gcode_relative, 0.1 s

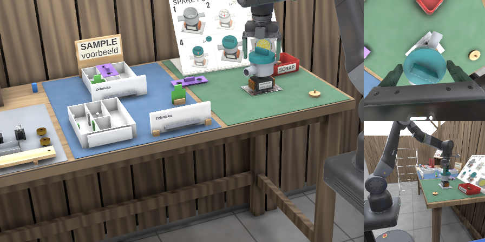R 592 116 125, 0 0 -100, -60 -80 0, 102. Base. Camera -1159 1039 850, 85 -30 -44, -35 -93 -5

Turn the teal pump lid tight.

G91 G1 X0.0 Y0.0 Z0.0 A0.0 B0.0 C0.0 S95.5
